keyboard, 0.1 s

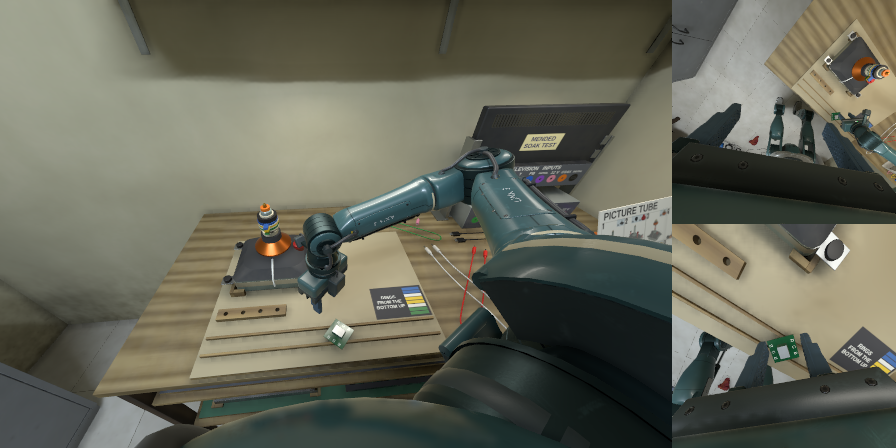R -26 473 304, -1 100 2, 60 -1 80, 43. L -416 17 199, 0 100 0, 82 0 57, 110. Base. Head -34 39. Camera 582, 0 62 78, 100 0 0

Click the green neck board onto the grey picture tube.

R> d9 f12 s10 q1
